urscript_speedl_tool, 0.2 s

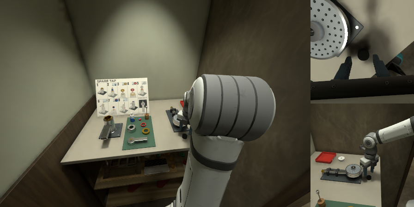R 185 466 482, 1 100 1, 81 0 -59, 48. Base. Camera 1369, 0 49 87, 100 0 0

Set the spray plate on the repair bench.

speedl(in_tool([0.048, -0.047, -0.143, -0.02, 0.62, 0.00]), a=5)
rq_move(145)
set_base([0.000, 0.000, 0.00])
